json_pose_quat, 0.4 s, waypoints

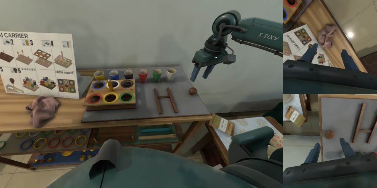R 420 -372 921, 1 0 -100, -9 100 0, 58. L 444 367 1037, 12 -6 -99, -48 87 -11, 70. Base. Head -14 46. Camera 107 -20 1212, 67 -17 -72, -25 -97 0
{"right": {"position": [0.420, -0.372, 0.921], "rotation": [0.005, -0.043, 0.999, 0.000], "gripper": 0.058}, "left": {"position": [0.444, 0.367, 1.037], "rotation": [0.050, -0.250, 0.966, -0.044], "gripper": 0.070}, "base": [0.000, 0.000, 0.000], "head": [-0.249, 0.801]}

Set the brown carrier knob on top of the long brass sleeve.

{"right": {"position": [0.421, -0.375, 0.844], "rotation": [0.006, -0.042, 0.999, -0.001]}, "left": {"position": [0.444, 0.367, 1.036]}, "head": [-0.247, 0.801]}
